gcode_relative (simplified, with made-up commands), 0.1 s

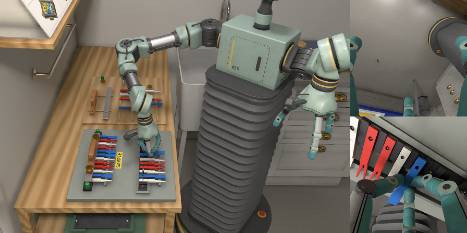R 462 -192 854, -7 17 -98, -78 -62 -5, 13, tips 0 -17 147, 11 8 145, -11 8 145. L 511 367 1260, 0 0 -100, 0 -100 0, 142, tips 0 82 147, 71 -41 147, -71 -41 147. Base. Camera 1352 494 1818, -69 -45 -57, -59 81 7

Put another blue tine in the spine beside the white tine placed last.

T1 G91 G1 X0.1 Y0.1 Z-0.7 A0.0 B0.0 C0.0 S0.0
